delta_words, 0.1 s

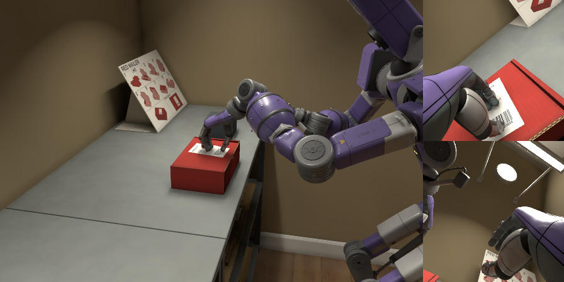R 144 426 1319, -93 33 14, -32 -94 14, 29, tips 15 25 125, 21 69 126, 4 69 126, -13 70 122. L 16 497 1184, -4 100 2, 94 5 -34, 26, tips 14 -27 124, 21 -67 125, 4 -68 125, -12 -68 122. Base. Camera 1385, 0 37 93, 100 0 0

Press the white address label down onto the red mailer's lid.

R left 1 down 1 tipaway 0 open 1t500501500i500499500m500500500r500500500 L left 1 down 10 tipaway 0 open 1t502500500i500500500m500500500r500500500
